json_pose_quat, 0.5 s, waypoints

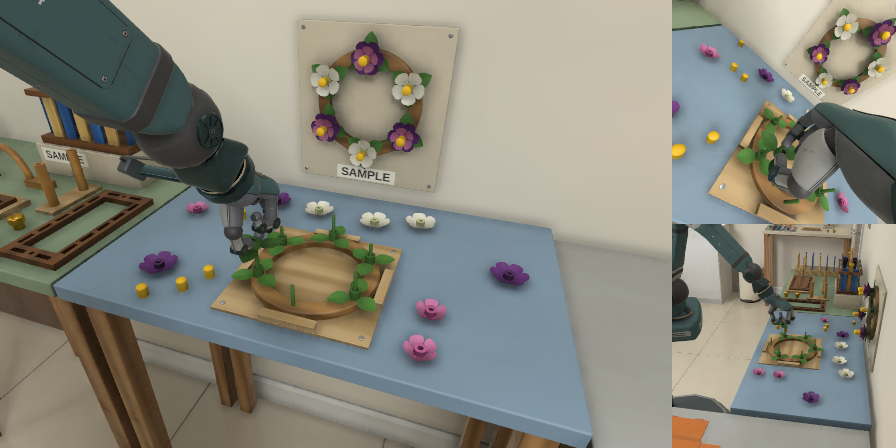R 476 -193 77, 0 1 -100, 89 -46 0, 3, tips 18 33 106, 18 60 108, 7 43 67. Base. Camera -1 -280 407, 85 -4 -52, -4 -100 2
{"arm": {"position": [0.476, -0.193, 0.077], "rotation": [0.001, -0.854, -0.520, -0.003], "gripper": 0.003, "thumb": [0.018, 0.033, 0.106], "index": [0.018, 0.060, 0.108], "middle": [0.007, 0.043, 0.067]}, "base": [0.000, 0.000, 0.000]}

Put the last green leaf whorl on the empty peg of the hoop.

{"arm": {"position": [0.424, -0.253, 0.065], "rotation": [-0.002, -0.894, -0.448, 0.002], "gripper": 0.000, "thumb": [0.018, 0.035, 0.105], "index": [0.018, 0.058, 0.107], "middle": [0.006, 0.043, 0.067]}}
